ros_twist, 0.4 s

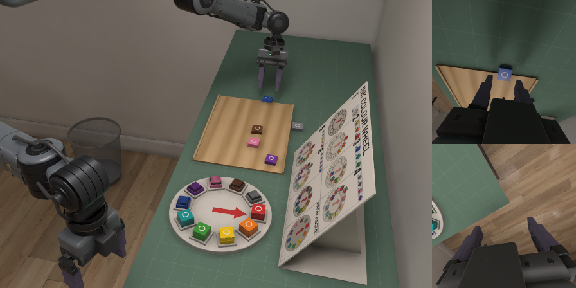R 349 -258 957, 0 0 -100, 0 -100 0, 94. L 239 651 858, 10 -29 -95, 95 31 1, 46. Base. Camera 790 -589 1641, -41 68 -61, 85 53 2

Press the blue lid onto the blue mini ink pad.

right_twist: {linear: {x: 0.000, y: 0.000, z: 0.000}, angular: {x: 0.00, y: 0.00, z: 0.00}}
right_gripper: {position: 0.094}
left_twist: {linear: {x: 0.000, y: 0.005, z: -0.001}, angular: {x: 0.00, y: 0.00, z: 0.00}}
left_gripper: {position: 0.046}
cmd_vel: {linear: {x: 0.000, y: 0.000}, angular: {z: 0.000}}
